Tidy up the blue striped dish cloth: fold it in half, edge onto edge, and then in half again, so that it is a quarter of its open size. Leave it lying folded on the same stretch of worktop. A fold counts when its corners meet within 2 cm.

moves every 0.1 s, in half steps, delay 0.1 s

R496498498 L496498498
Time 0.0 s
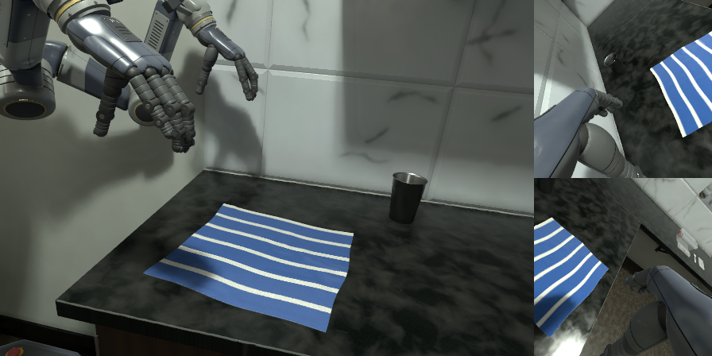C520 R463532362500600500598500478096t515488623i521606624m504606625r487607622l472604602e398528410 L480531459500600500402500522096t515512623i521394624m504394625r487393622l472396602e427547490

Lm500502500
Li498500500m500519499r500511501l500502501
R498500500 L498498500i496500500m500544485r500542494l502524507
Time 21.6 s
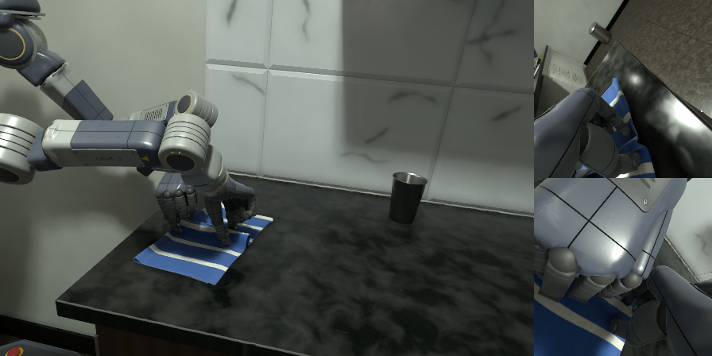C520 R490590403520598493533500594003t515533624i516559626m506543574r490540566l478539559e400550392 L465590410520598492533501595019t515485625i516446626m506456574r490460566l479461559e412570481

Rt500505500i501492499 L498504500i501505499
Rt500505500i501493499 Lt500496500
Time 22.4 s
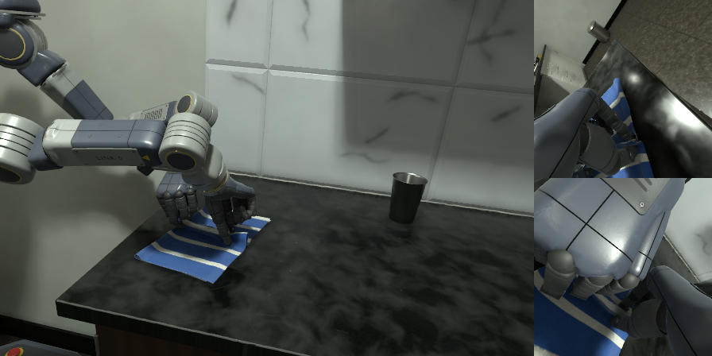C520 R490590402519598492533501594000t515537625i516553626m506543573r490541565l479539558e400550392 L465591410520598493532500595002t514474624i519458622m506456571r490460563l479461556e412569481

Rm500500497r500500497 Lm500500497r500500497l500500498
Rm500500497r500500497l501500498 Lt502490498m500500497r500500497l500500498
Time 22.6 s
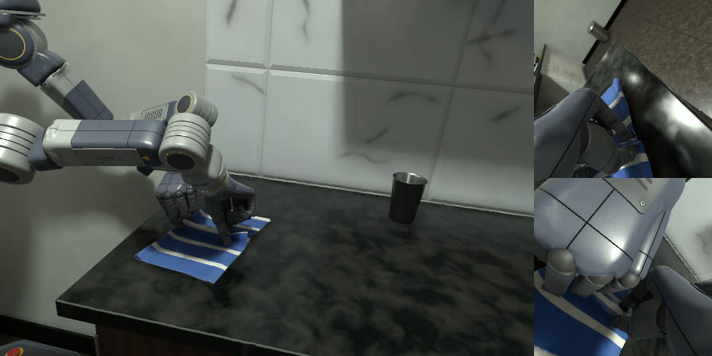C520 R490590402520598492533501594000t515537626i519552626m506543571r490540563l479539557e400550392 L465591410520598493532500595001t514473624i518458623m506456569r490460561l479460555e412569481

R496504498m500500497r500500497l500500498 Lt502489498m500500497l500500498
Rm500500497r500500497l500500498 Lm500500497r500499498l500499498
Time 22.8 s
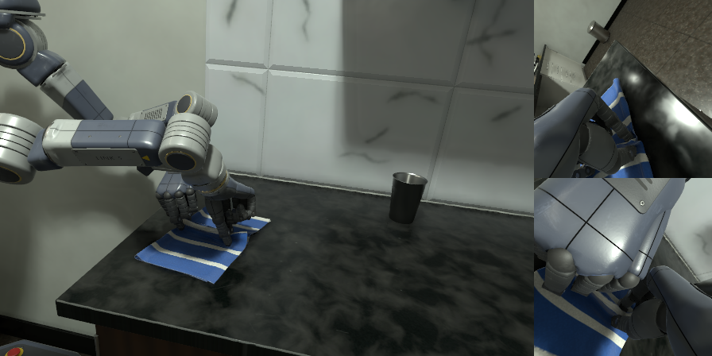C520 R490590402520598492533501594000t515537626i519552626m506544569r490540561l479539556e400550392 L465591410520598493532500595001t514473624i518458623m506456567r490460559l479460553e412569481

R496494498m500500497l500500498 L497492494m500500497
R496474496502500500500m500500497r500501497l500501498 L493474487498502502500r500499498l500499499
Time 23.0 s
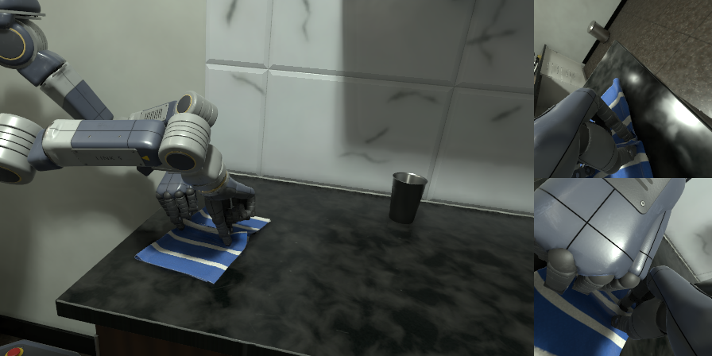C520 R490590402520598492533501594000t515537626i519552626m506544567r490540560l479539554e400550392 L465591410520598493532500595001t514473624i518457623m506456566r490460558l479460553e412569481

R495448493m500500497l500501498 L490446477t502491498i501504498m500499498r499499499l500499499
R493426489m500501498 L485424468t501495499i500501499m500499500r499498499
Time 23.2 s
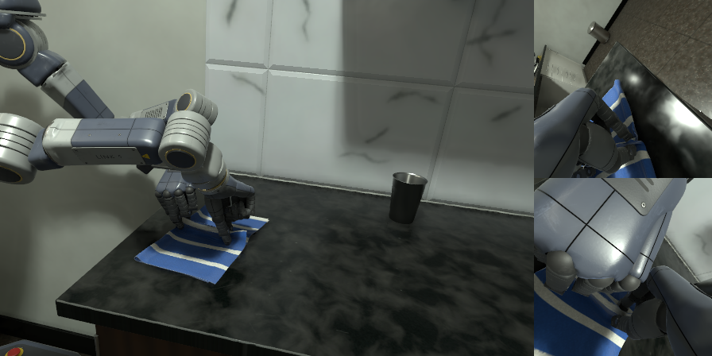C520 R490588402519598493533501594000t515537626i519552626m506544565r490540559l479540553e400550392 L465589409519598493533500594001t514473624i518457623m506456564r490459557l479459552e413569480

R488416479m500501498r500501499l500501499 L482414460t501496499m500500502r500499501l500500501
R484412462m500501499l500501499 L481412456m500500503r500500502l500501502
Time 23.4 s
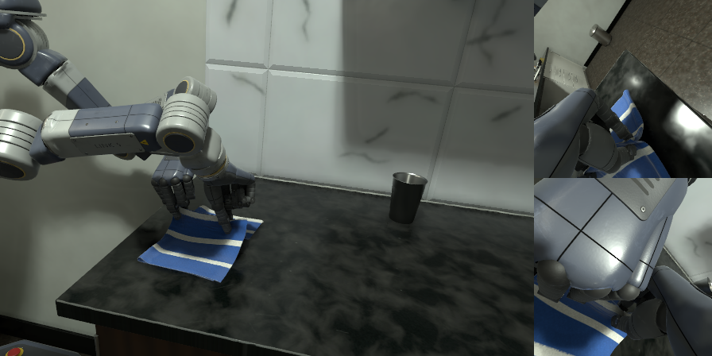C520 R489578401520598493533500594000t515537626i519552626m506544564r490541557l478540552e402547393 L463578405519598492533501594001t514473624i518458622m506455563r490458557l478458551e419564477

R478418445r500501499l500501499 L477420447m500500503r500501503
R473430431r500501499e520476486 L473430435m500500502l501501502
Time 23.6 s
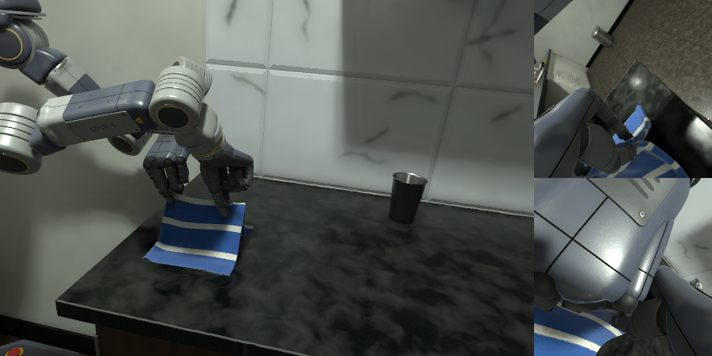C520 R488571398520598493533500594000t515537626i519552626m506545563r490541557l478541552e403545392 L462571401519598492533501594002t514474624i518458622m506456565r490458558l478459552e421562476

R468448422e518482482 L468444424
R467460416r499501499e517490474 L466460418
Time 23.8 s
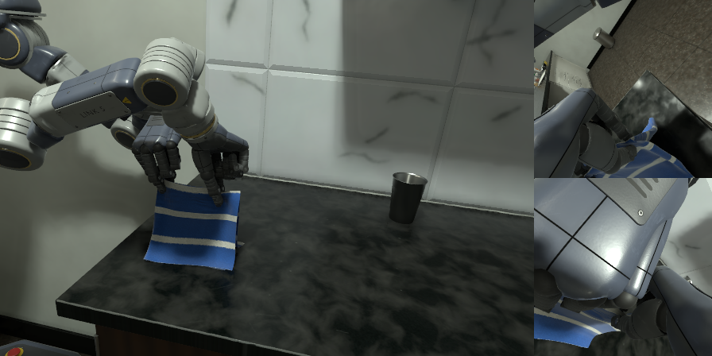C520 R485563390520598493533500594000t515537626i519552626m506545563r490542556l478541551e404543391 L459563394519598492533501594002t514474624i518458622m506456567r490459559l478460553e425557471

R468476424e515496469 L470476426
R474488439e511498473 L474488441m500500501
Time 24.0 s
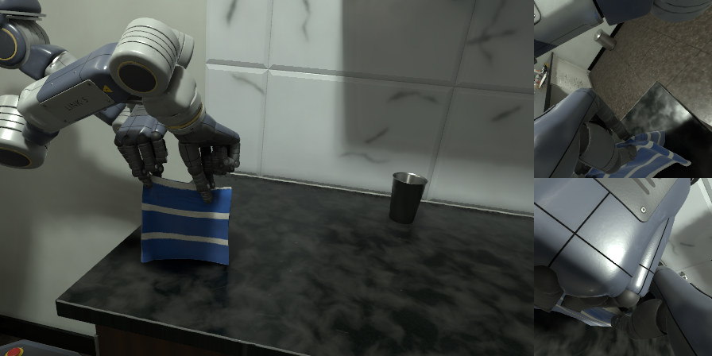C520 R481559381520598493533500594000t515537626i519552626m506545563r490542556l478542551e406542389 L456559386519598493533501594002t514474624i518458622m506456567r490459560l479460554e428554466

R484496462 L484496464
L492498485
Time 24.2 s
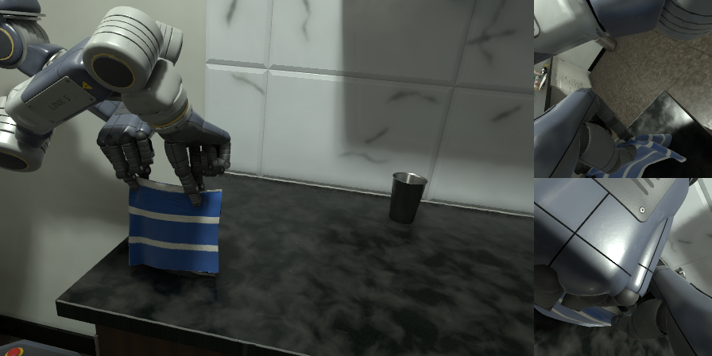C520 R479557374520598493533500594000t515537626i519552626m506545563r490543556l478542551e407542386 L453557379519598493533501594002t514474624i518458622m506456567r490459560l479460554e429552461

hold
R498498502
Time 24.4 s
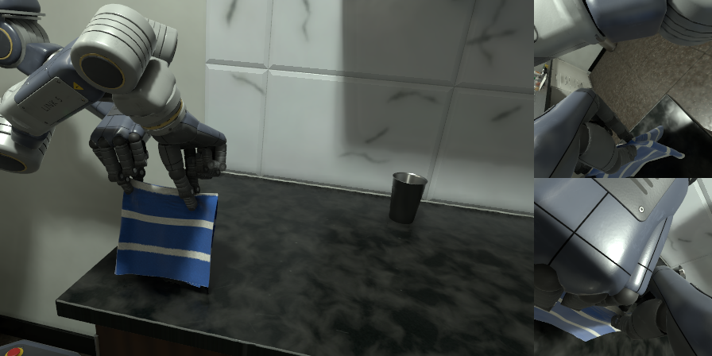C520 R478557372520598493533500594000t515537626i519552626m506545563r489543556l478542551e407542385 L452557377519598493533501594002t514474624i518458622m506456568r490459560l479460554e429552460

hold
hold
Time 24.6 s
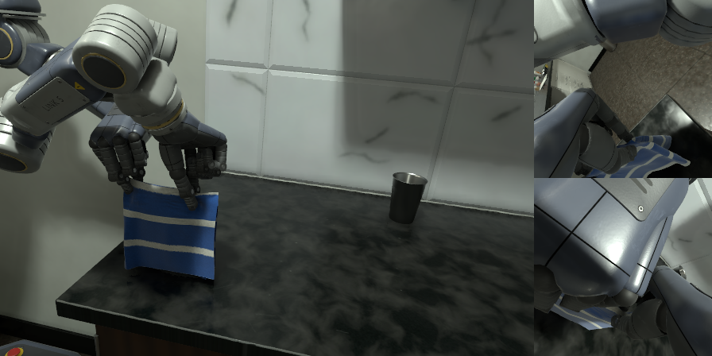C520 R478557373519598493533500594000t515537626i519552626m506545563r489543556l478542551e407542385 L452557377519598492533501594002t514474624i518458622m506456568r490459560l479460554e429552460

R498500500
hold
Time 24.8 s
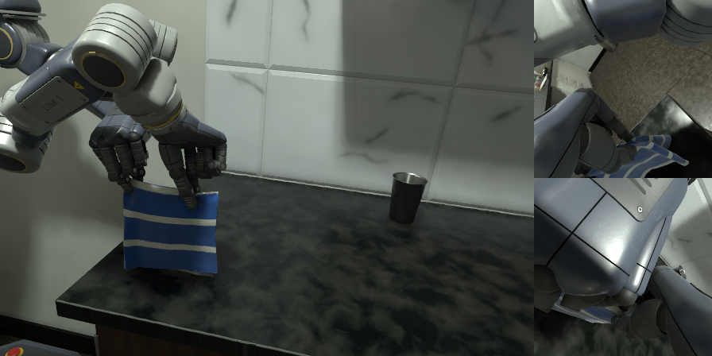C520 R478557372519598493533500594000t515537626i519552626m506545563r489543556l478542551e407542385 L452557377519598492533501594002t514474624i518458622m506456568r490459560l479460554e429552460

hold
hold
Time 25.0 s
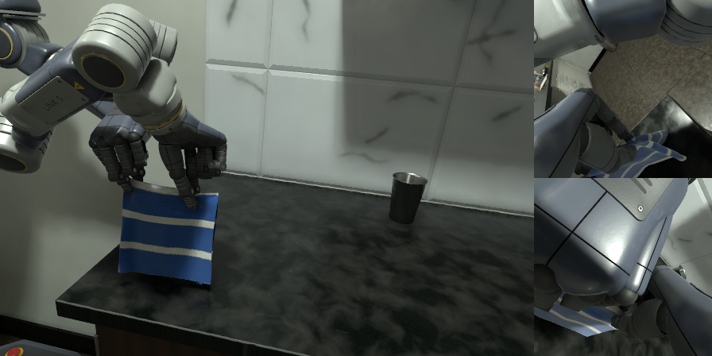C520 R478557372519598493533500594000t515537626i519552626m506545563r489543556l478542551e407542385 L452557377519598492533501594002t514474624i518458622m506456568r490459560l479460554e429552460

hold
hold
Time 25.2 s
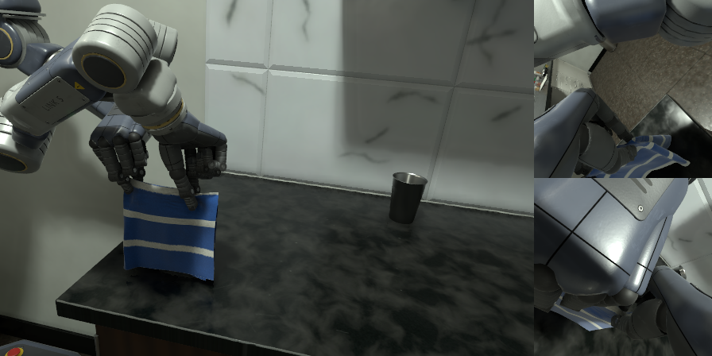C520 R478557372519598493533500594000t515537626i519552626m506545563r489543556l478542551e407542385 L452557377519598492533501594002t514474624i518458622m506456568r490459560l479460554e429552460

hold
hold
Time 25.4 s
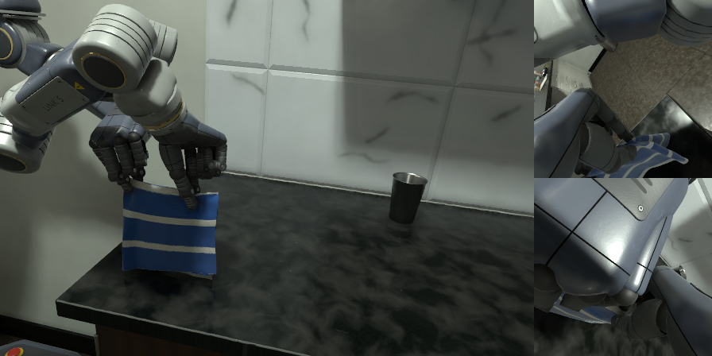C520 R478557372519598493533500594000t515537626i519552626m506545563r489543556l478542551e407542385 L452557377519598492533501594002t514474624i518458622m506456568r490459560l479460554e429552460

hold
hold
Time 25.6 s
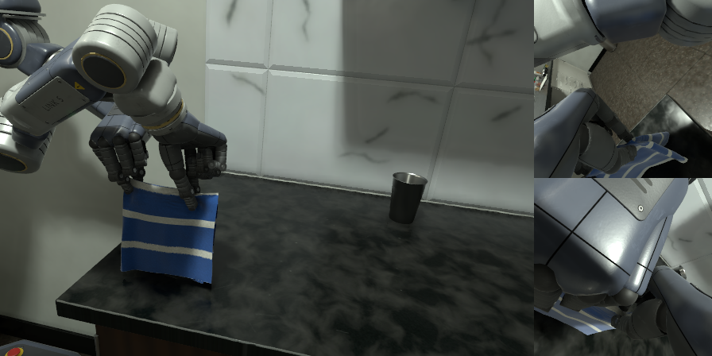C520 R478557372519598493533500594000t515537626i519552626m506545563r489543556l478542551e407542385 L452557377519598492533501594002t514474624i518458622m506456568r490459560l479460554e429552460

hold
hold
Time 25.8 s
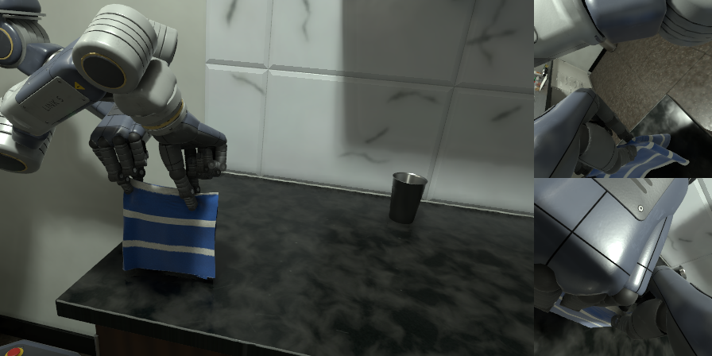C520 R478557372519598493533500594000t515537626i519552626m506545563r489543556l478542551e407542385 L452557377519598492533501594002t514474624i518458622m506456568r490459560l479460554e429552460

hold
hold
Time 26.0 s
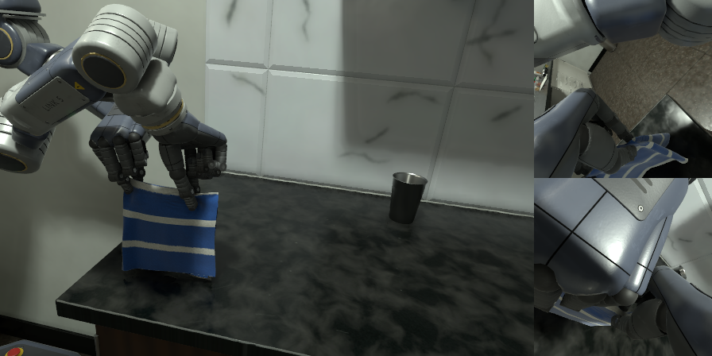C520 R478557372519598493533500594000t515537626i519552626m506545563r489543556l478542551e407542385 L452557377519598492533501594002t514474624i518458622m506456568r490459560l479460554e429552460

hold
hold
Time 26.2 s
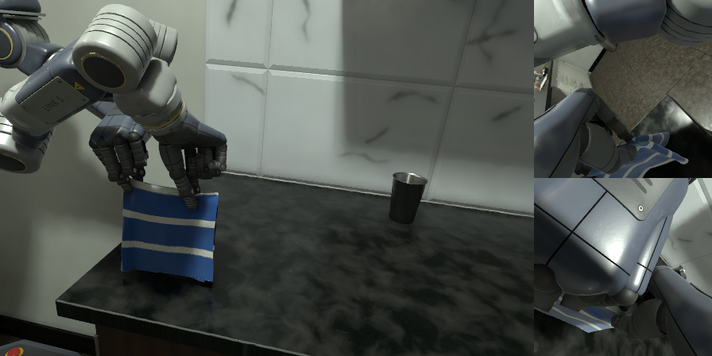C520 R478557372519598493533500594000t515537626i519552626m506545563r489543556l478542551e407542385 L452557377519598492533501594002t514474624i518458622m506456568r490459560l479460554e429552460

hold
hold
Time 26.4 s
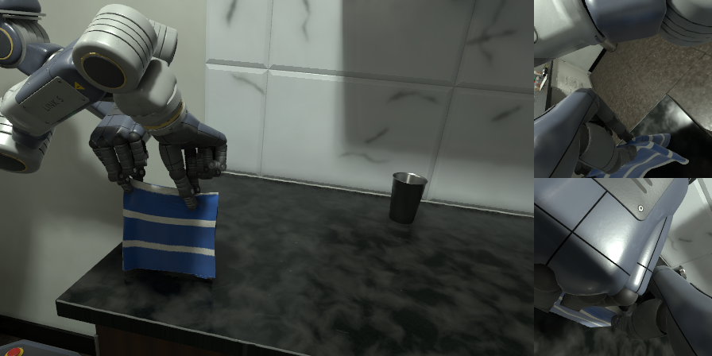C520 R478557372519598493533500594000t515537626i519552626m506545563r489543556l478542551e407542385 L452557377519598492533501594002t514474624i518458622m506456568r490459560l479460554e429552460

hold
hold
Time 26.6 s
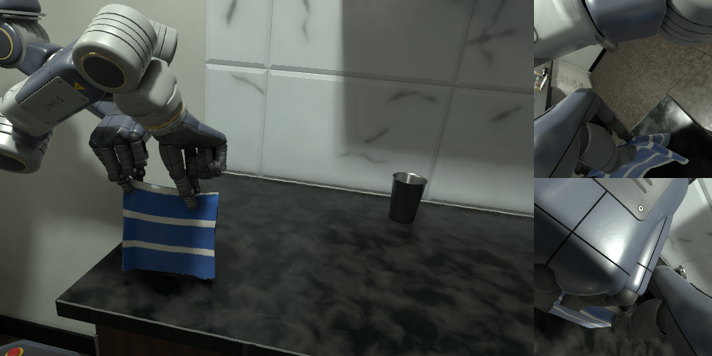C520 R478557372519598493533500594000t515537626i519552626m506545563r489543556l478542551e407542385 L452557377519598492533501594002t514474624i518458622m506456568r490459560l479460554e429552460

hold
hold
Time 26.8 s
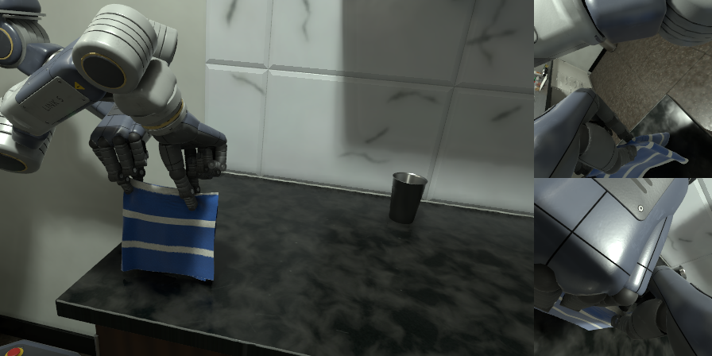C520 R478557372519598493533500594000t515537626i519552626m506545563r489543556l478542551e407542385 L452557377519598492533501594002t514474624i518458622m506456568r490459560l479460554e429552460

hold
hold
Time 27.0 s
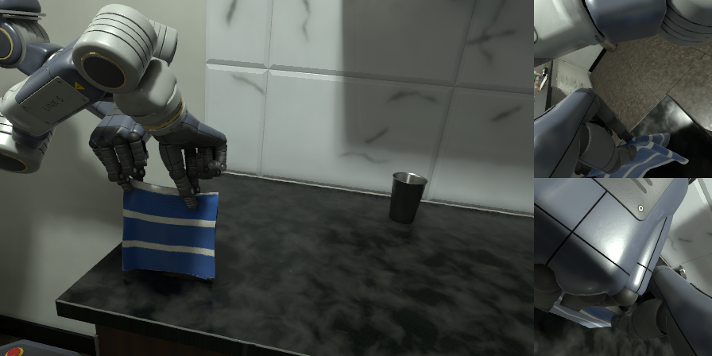C520 R478557372519598493533500594000t515537626i519552626m506545563r489543556l478542551e407542385 L452557377519598492533501594002t514474624i518458622m506456568r490459560l479460554e429552460

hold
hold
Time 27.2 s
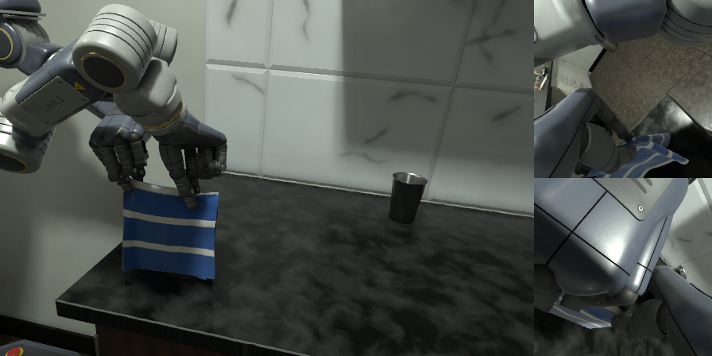C520 R478557372519598493533500594000t515537626i519552626m506545563r489543556l478542551e407542385 L452557377519598492533501594002t514474624i518458622m506456568r490459560l479460554e429552460

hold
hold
